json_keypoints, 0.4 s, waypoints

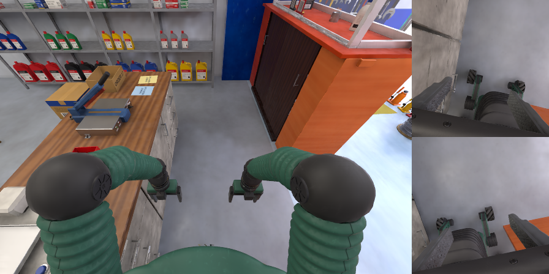R 402 -166 748, 0 0 -100, 0 -100 0, 100. L 403 173 747, 0 0 -100, 0 -100 0, 100. Base. Head 0 47. Camera 112 0 1478, 68 0 -73, 0 -100 0
{"right": {"points": [401.6, -166.1, 867.5, 402.3, -106.1, 747.5, 401.9, -226.2, 747.5]}, "left": {"points": [403.0, 173.3, 867.1, 403.3, 113.0, 747.2, 402.9, 233.3, 747.0]}, "base": [0.0, 0.0, 0.000], "head": [0.001, 0.821]}

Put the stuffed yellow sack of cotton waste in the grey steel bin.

{"right": {"points": [401.7, -166.3, 867.5, 402.4, -106.2, 747.5, 402.0, -226.4, 747.5]}, "left": {"points": [403.0, 173.0, 867.1, 403.4, 112.8, 747.1, 403.0, 233.1, 747.0]}, "base": [125.4, 1.7, 0.000]}
